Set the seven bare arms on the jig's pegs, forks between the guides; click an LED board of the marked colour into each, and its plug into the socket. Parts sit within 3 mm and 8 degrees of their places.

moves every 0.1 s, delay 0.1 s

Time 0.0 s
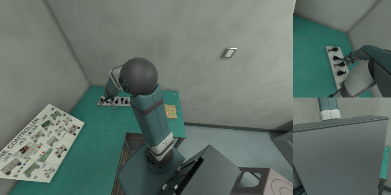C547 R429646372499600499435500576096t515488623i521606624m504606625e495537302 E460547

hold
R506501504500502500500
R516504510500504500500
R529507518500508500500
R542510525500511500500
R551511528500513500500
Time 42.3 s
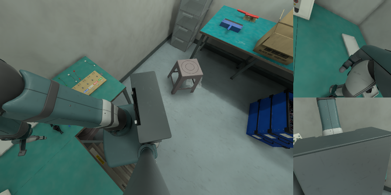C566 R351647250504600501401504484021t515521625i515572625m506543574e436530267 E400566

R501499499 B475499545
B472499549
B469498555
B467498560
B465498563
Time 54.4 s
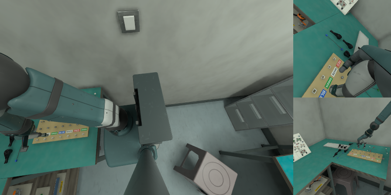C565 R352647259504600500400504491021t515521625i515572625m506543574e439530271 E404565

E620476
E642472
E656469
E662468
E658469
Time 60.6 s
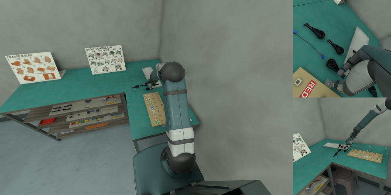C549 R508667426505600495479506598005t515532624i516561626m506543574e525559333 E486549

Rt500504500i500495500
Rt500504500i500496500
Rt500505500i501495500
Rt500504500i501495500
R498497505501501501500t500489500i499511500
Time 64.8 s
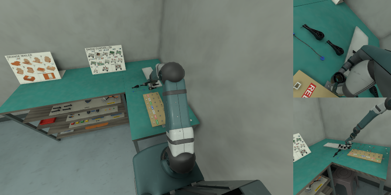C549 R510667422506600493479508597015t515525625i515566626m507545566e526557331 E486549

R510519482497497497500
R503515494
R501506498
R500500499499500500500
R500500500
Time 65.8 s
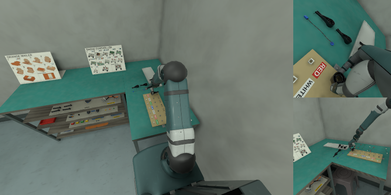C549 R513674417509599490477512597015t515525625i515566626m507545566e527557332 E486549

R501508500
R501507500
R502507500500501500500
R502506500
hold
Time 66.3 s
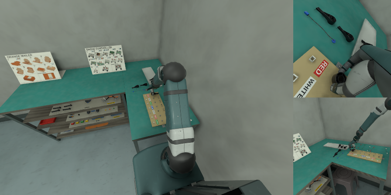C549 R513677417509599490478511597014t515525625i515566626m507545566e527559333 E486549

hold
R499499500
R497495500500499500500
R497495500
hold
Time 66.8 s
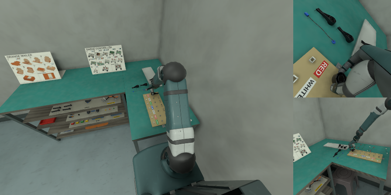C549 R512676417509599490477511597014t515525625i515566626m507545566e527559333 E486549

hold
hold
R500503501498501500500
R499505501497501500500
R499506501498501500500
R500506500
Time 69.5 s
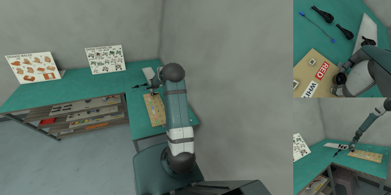C549 R512679418504599486484514598020t514522624i515570626m507545566e527561335 E486549

hold
hold
Ri499503500
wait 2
R500495500i500502501
R501487500
R502477502500501500500t501500500i501500500m500499502
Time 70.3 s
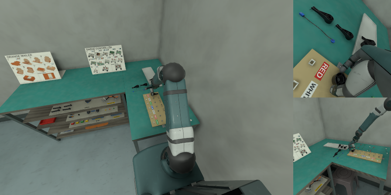C549 R512676417504599486484514598022t514522624i514574626m507545566e527560333 E486549

R503470505i501498500m500499505
R512474516502503501500t501501500i500498499m500500506
R525484533503507501500i500498500m500500505
R536492544504509502500m500500503
R541495547504510502500i500499500
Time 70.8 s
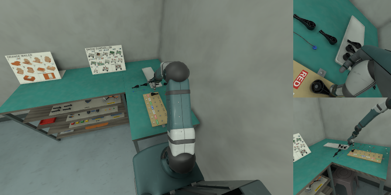C549 R519666428502599489491512599020t515522624i515572626m507544572e529558333 E486549

R544494545505510501500m500500501
R546494543505509501500
R547495541505509501500
R548495539505509501500
R543496532504508501500
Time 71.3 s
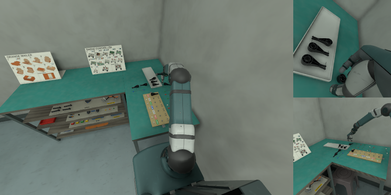C549 R544663453497600497510503599019t515523624i515571626m507543574e540575344 E486549

R534497523503506500500
R522498514503503500500
R510499506
hold
R500500500500500500500
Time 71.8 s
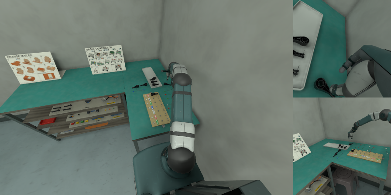C549 R554662460497600500516500599019t515523624i515571626m507543574e544582348 E486549

hold
hold
R497513499t500498500i500502500
R494526499
R492535499500499500500
R493534500
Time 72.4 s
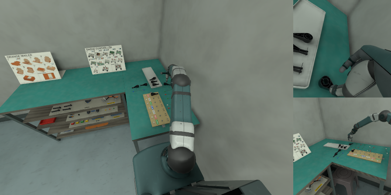C549 R552669460497600500515500599022t515521624i515573626m507544574e544584348 E486549

R496530499
R498523500
R499512500
R500504500
hold
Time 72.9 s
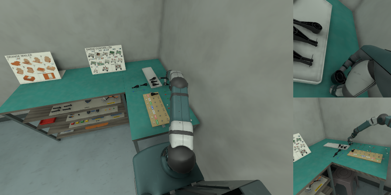C549 R550681460497600500515500599022t515521624i515573626m507544574e543591351 E486549

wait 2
R500500500t500506500i500495500
hold
Ri500494500
Rt500505500i500494500
Rt500501500i500498500
Rt501505499i501495499m500500499
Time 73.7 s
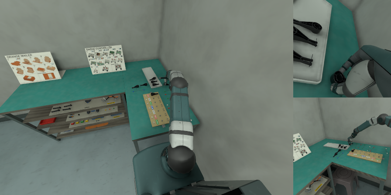C549 R550681460497600500515500599014t515526625i515568626m507544574e544591351 E486549

Ri501495498m500500497
Rt501507498i501493498
Rm500500497
Rm500500497
Rm500500497
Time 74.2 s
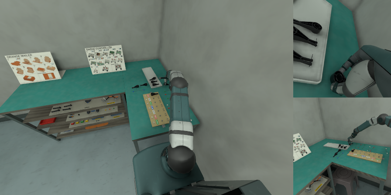C549 R550681460497600500515500599013t515527624i516567625m507544570e544591351 E486549

R500498500
R500487500t500506499m500500498
R498474498500499500500
R488468487500497499500
R476470474500494498500
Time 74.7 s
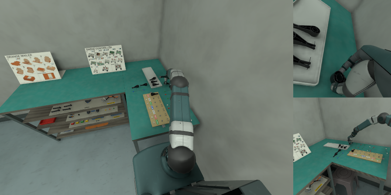C549 R550673459497600501514500599014t515526624i516567625m507544567e542583348 E486549

R467481461500492497500
R462493452499490497500
R461500448499490497500
R461501447499489497500
R463501445499489497500
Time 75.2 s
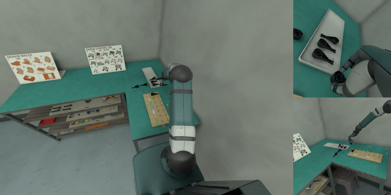C549 R535667439501600501500499600014t515526624i516567625m507544567e536564338 E486549

R465500443499489497500
R468500443499489497500
R472503446499489497500
R481511462499492498500
R490519481499496499500
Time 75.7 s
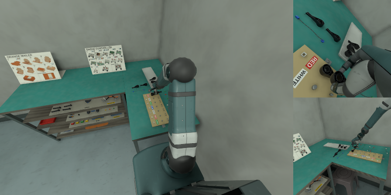C549 R519667410507600502480500598014t515526624i516567625m507544567e530549323 E486549

R496516494
hold
R499500500
hold
hold
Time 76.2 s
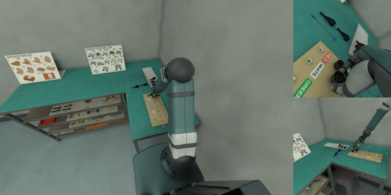C549 R516672405508600501477501597014t515526624i516567625m507544567e529550324 E486549

hold
R500505501499503502500
R500509502499505503500
R500510502499504502500
R500508501
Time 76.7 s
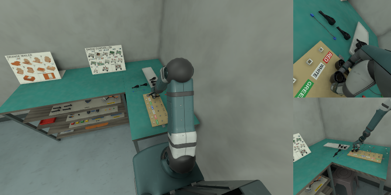C549 R516675405506600500481501598014t515526624i516567625m507544567e529552326 E486549

R501507500
R501507501t502507499i500494499
hold
hold
hold
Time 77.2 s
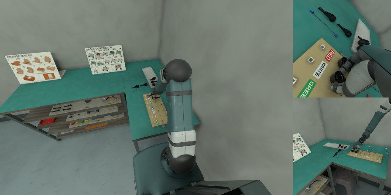C549 R516678406505600500481501598013t516527624i515567625m507544567e528553327 E486549

hold
Rt500503499i500497499
Rt500499500i501500500
Rt500498500i500502500
Rt500496500i500504500
hold
Ri500502500m500500501
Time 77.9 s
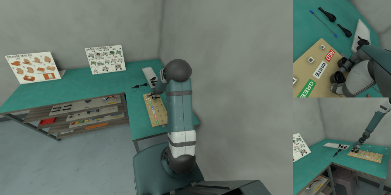C549 R516678406505600500481501598018t515524624i515570625m507544567e528553327 E486549

Rm500500503
hold
hold
hold
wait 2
R500495500
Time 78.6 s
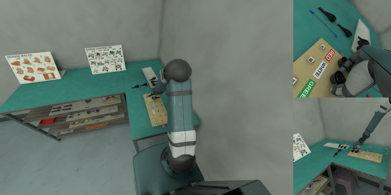C549 R516678406505600500481501598020t515522624i515571625m507544570e528553327 E486549

R500486500
R501477503m500500502
R501472508m500500503
R501475524500501500500m499500504
R502484545
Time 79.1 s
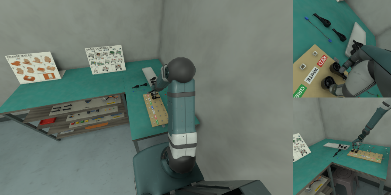C549 R516667410505600500482501598020t515522624i515571625m507543572e529550324 E486549

R504490560500501500500
R505492565501501500500m500500501
R506491564501501500500
R507492563501501500500
R508493556502501500500
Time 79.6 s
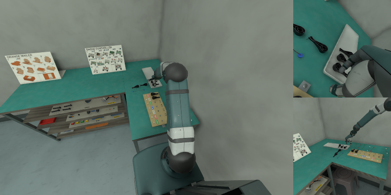C549 R518663439506600499484502599020t515522624i515572626m506543574e530561335 E486549

R507495543502501500500
R504496526
R502499511
R501500503
hold
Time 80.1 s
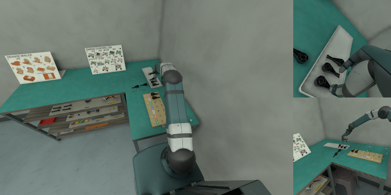C549 R520661455506600500485501599020t515522624i515572626m506543574e530576345 E486549

hold
R497512500t500498500i500502500
R495524499
R495533499500499500500i500501500
R495534499
R497530499
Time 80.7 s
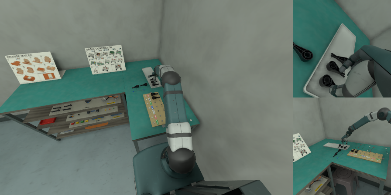C549 R519671455506600501484500599022t515521624i515573626m506543574e529581348 E486549

R498522500
R500512500
hold
hold
hold
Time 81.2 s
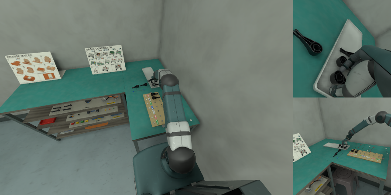C549 R518679455506600501484500599022t515520624i515573626m506543574e529585349 E486549

Rt500505500i500495500
R500500500
Rt500505500i500494500
Rt500504500i500494500
Rt500504500i500494500
Rt500501499i500498499
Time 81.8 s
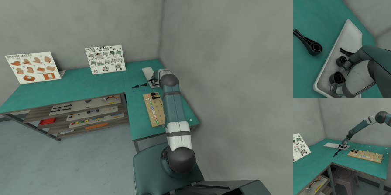C549 R518679455506600501484500599014t515525625i515567626m506543574e529585349 E486549

Rt500505499i500495498m500500498
Rm500500497
Rt500506499i500494499
R500501501i501495499m500500497
Rm500500497
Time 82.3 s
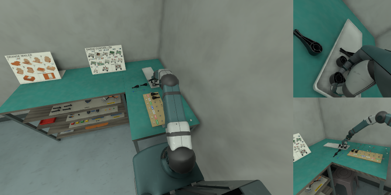C549 R518679455506600501484500599014t515526624i515566625m506543571e529585349 E486549

R499501501m500500497
R499501501
R500501501m500500497
R500501501
hold
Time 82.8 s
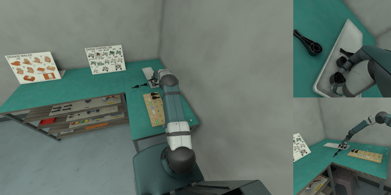C549 R518679456506600501484500599014t515526624i515566625m506544567e529585349 E486549

hold
hold
R500489500
R500477497
R500471484500501501500
